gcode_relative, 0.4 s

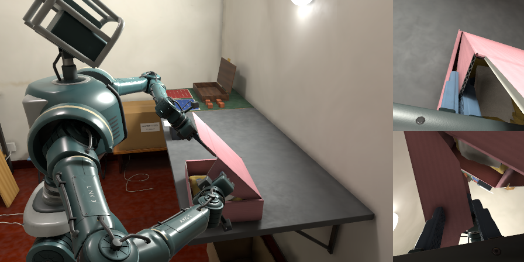R 421 -136 165, 35 91 -21, -73 12 -68, 41. L 448 135 161, 69 -6 -72, -5 -100 3, 3. Base. Camera 202 -875 666, 19 90 -40, 98 -21 0

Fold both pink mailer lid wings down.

T1 G91 G1 X-7.3 Y0.4 Z-14.5 A-0.5 B-5.4 C0.0 S41.3
T2 G91 G1 X-7.4 Y1.4 Z-14.7 A0.1 B-5.7 C-0.5 S4.8
